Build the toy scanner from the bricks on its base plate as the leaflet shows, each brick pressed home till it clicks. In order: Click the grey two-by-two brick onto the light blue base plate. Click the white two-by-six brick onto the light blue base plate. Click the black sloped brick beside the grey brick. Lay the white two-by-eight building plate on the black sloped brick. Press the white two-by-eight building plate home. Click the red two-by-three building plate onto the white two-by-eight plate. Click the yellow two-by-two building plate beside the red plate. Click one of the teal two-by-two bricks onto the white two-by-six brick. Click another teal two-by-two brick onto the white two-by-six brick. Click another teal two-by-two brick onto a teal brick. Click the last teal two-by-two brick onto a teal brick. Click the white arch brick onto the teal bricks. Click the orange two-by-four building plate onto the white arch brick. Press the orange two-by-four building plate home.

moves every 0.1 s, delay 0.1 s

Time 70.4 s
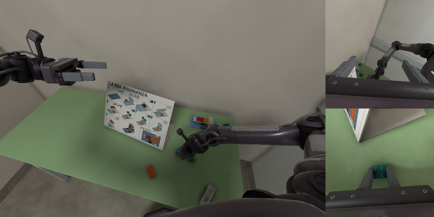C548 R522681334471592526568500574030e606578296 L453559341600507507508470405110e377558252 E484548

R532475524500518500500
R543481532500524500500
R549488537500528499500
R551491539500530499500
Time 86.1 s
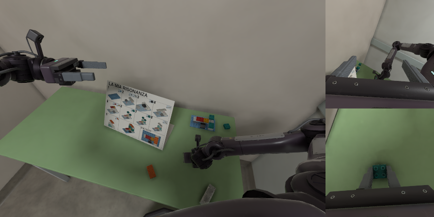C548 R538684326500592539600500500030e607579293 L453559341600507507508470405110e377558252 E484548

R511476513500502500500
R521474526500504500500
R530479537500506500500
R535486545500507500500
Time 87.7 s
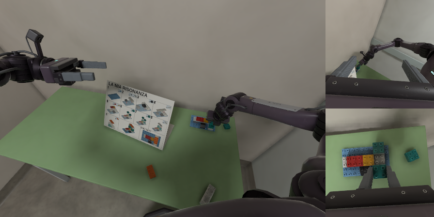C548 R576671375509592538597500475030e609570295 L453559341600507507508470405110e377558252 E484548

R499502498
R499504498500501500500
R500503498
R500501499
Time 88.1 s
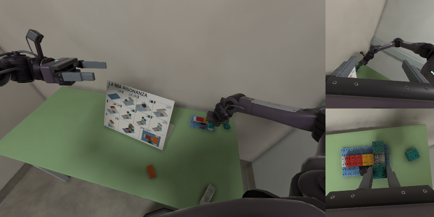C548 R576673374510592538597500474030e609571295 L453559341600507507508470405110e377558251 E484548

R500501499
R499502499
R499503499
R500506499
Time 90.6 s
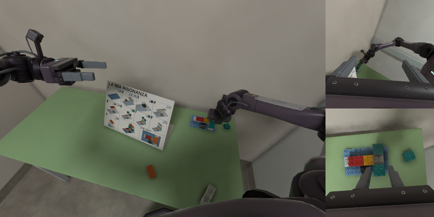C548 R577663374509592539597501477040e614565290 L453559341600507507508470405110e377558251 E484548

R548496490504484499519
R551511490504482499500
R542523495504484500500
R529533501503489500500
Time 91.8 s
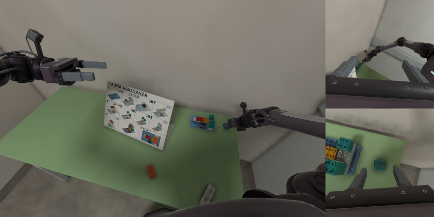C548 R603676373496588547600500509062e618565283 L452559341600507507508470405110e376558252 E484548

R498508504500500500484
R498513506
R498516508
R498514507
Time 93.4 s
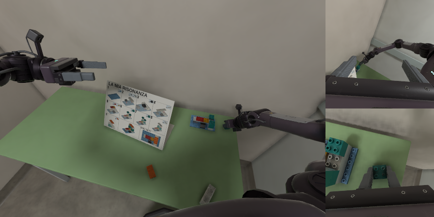C548 R603685377496588546600500509030e613572289 L453559341600507507508470405110e376558252 E484548

R498484500
R490474504500504500500
R480468510500509500500e500489504
R469471516500513500500
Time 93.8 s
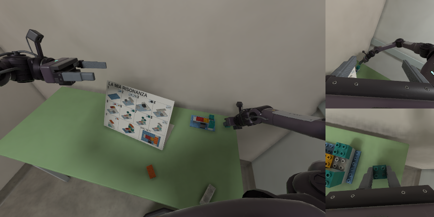C548 R601679378497588547600500507030e614569288 L452559341600507507508470405110e376558252 E484548

R460477521500517500500
R458484522500518499500
R464490519500515499500
R478501511500509500500
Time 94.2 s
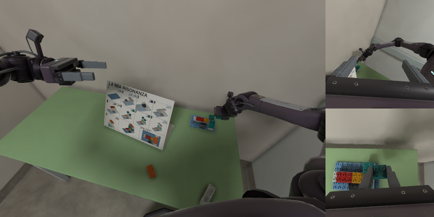C548 R584668388509588546598500480030e607571298 L453559341600507507508470405110e377558252 E484548

R492509503500504500500
R499507499
hold
hold
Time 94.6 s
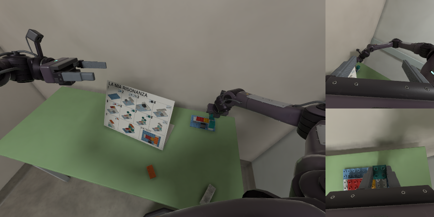C548 R580671390512588545597500474030e604573300 L453559341600507507508470405110e377558251 E484548

hold
R499503499
R499505499
R499504499
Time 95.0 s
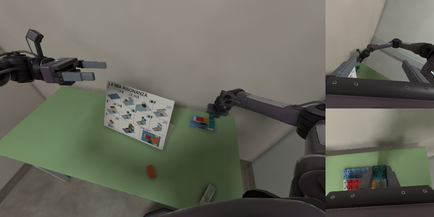C548 R580672390512588545597500475030e603574300 L453559341600507507508470405110e377558251 E484548

R500502499
R500501498
R500501498
R500503499
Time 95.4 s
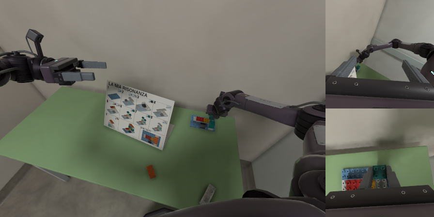C548 R580673390512588545597500475030e603574300 L453559341600507507508470405110e377558251 E484548

R500506499
R500508500
R500509500499500500500
hold
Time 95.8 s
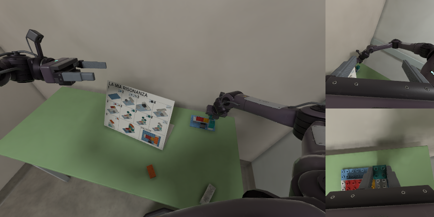C548 R580674391512588546597500474031e602575301 L453559342600507507508470405110e377558252 E484548

hold
R500504499
R500502498
R500501498
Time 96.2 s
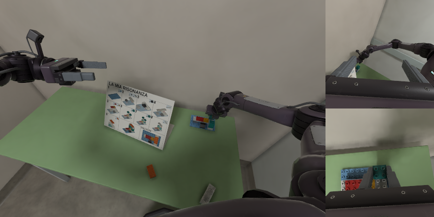C548 R580674391512588545597500474030e602575301 L452559342600507507508470405110e377558252 E484548

hold
R500501498500500500500
hold
hold
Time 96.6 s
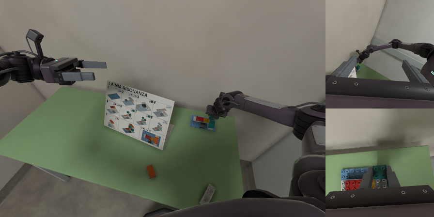C548 R580674391512588546597500474030e603575300 L453559341600507507508470405110e377558252 E484548

R500501498500500500510
hold
hold
hold
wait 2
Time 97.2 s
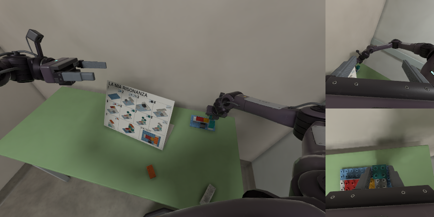C548 R580675390512588545597500474040e602575300 L453559341600507507508470405110e377558251 E484548

R500497499
R500490499
R499482497
R495475484499502501500
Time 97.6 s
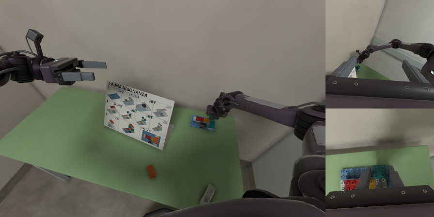C548 R580672390512588545597500474040e604573299 L453559341600507507508470405110e377558251 E484548

R491474469498503501503
R488483454497505501500
R485496443496507502506
R484502439496507502500
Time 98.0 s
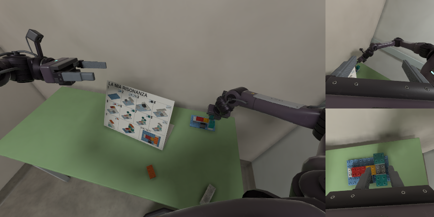C548 R576664375513590542595501469040e612568292 L453559341600507507508470405110e377558252 E484548

R484504439496507502509
R483504439496507502500
R483503438496506502500
R484503438496506501500e503497496
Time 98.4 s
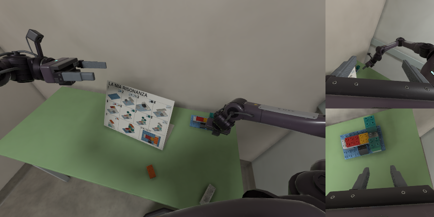C548 R568665349514592535591502459049e616566286 L453559341600507507508470405110e377558252 E484548

R484503438496507501505
R483503439496507502500
R483504439496507502500
R484503439496507502500
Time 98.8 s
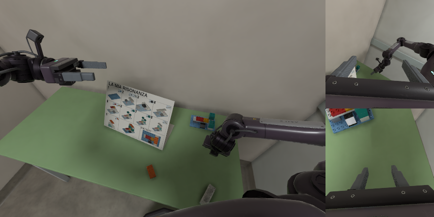C548 R562667325515594530587502451054e617566285 L453559341600507507508470405110e377558252 E484548

R484503439496507502505
R484502440496506502500
R484503440496506502500
R486509445497507501500e483529512
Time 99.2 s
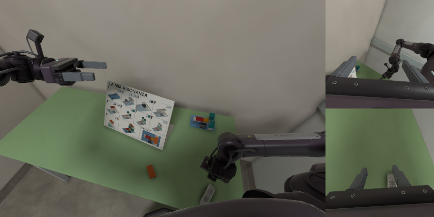C548 R554668296514597522581501441059e614574287 L453559342600507507508470405110e377558252 E484548

R488514453497506501500e482528510
R494517473
R500518490499501500503
R502511498
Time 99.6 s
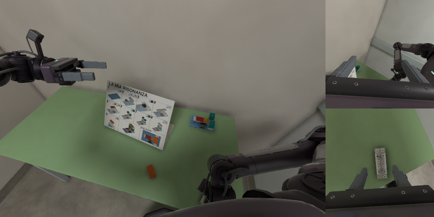C548 R550674280515597518577500436059e610582288 L453559342600507507508470405110e377558252 E484548

R502503500
hold
hold
hold
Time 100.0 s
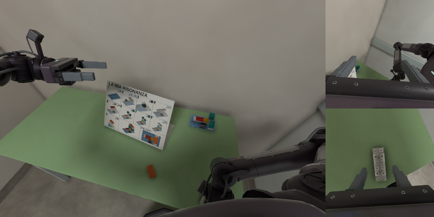C548 R550676280515597517577500436062e610581288 L453559342600507507508470405110e377558252 E484548

hold
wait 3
R501500500
hold
hold
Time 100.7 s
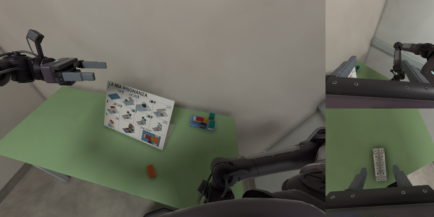C548 R550676280515597517577500436062e611581288 L453559342600507507508470405110e377558252 E484548

hold
R501504499500500500492
R502510500500500500484
R503516501500499500500
R503519502
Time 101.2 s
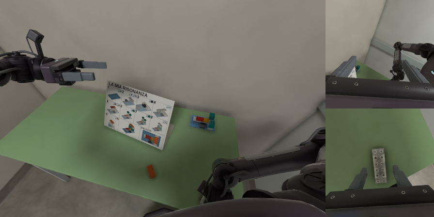C548 R551680280515597517577500436047e611580287 L453559342600507507508470405110e377558252 E484548

R502516503
R502511502
R501506500
R500502499500500501460
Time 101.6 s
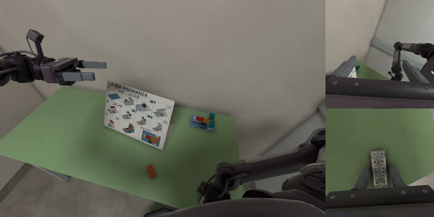C548 R552686281515597517577500436046e611580287 L452559342600507507508470405110e377558252 E484548

R500500499500500501460
R501499499500500500460
hold
R500500499500500500469
